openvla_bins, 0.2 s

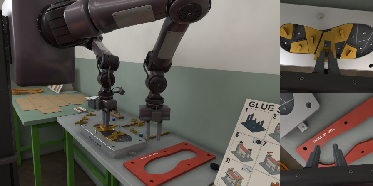R 50 168 763, -4 98 19, 99 1 13, 28. L -156 143 928, -3 98 18, 60 17 -78, 7. Base. Camera 399, 3 -98 -19

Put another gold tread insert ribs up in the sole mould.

127 128 129 128 128 128 66 127 128 129 128 128 128 1 128 128 128
